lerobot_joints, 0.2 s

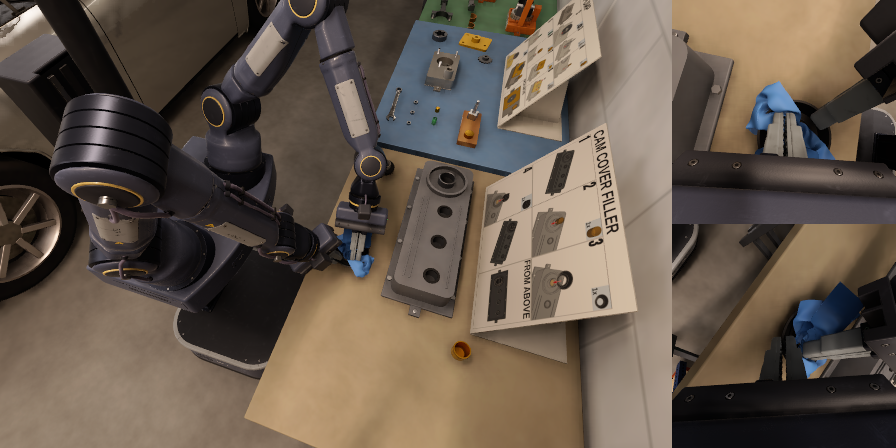R joints -24 34 -6 131 -4 -7 63, 399 -25 23, 37 39 -84, 57 62 54, 4. L joints -14 42 -1 109 29 26 83, 445 -5 23, 6 -54 -84, -99 -11 0, 2. Torso joints 501. Base. Camera 524 -397 739, -17 53 -83, 95 31 0
{"right_j1.pos": -24.3, "right_j2.pos": 34.4, "right_j3.pos": -6.2, "right_j4.pos": 131.0, "right_j5.pos": -4.3, "right_j6.pos": -7.1, "right_j7.pos": 63.3, "right_grip.pos": 4, "left_j1.pos": -13.6, "left_j2.pos": 42.0, "left_j3.pos": -1.1, "left_j4.pos": 108.7, "left_j5.pos": 28.9, "left_j6.pos": 25.8, "left_j7.pos": 82.7, "left_grip.pos": 2, "t1.pos": 501.4, "forward.pos": 0.0, "left.pos": 0.0, "turn_left.pos": 0.0}

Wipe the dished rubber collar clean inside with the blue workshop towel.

{"right_j1.pos": -24.4, "right_j2.pos": 34.5, "right_j3.pos": -6.2, "right_j4.pos": 130.8, "right_j5.pos": -4.6, "right_j6.pos": -6.5, "right_j7.pos": 63.1, "right_grip.pos": 0, "left_j1.pos": -12.4, "left_j2.pos": 41.2, "left_j3.pos": -0.5, "left_j4.pos": 110.1, "left_j5.pos": 29.2, "left_j6.pos": 25.4, "left_j7.pos": 81.6, "left_grip.pos": 0, "t1.pos": 501.2, "forward.pos": 0.0, "left.pos": -0.1, "turn_left.pos": 0.0}
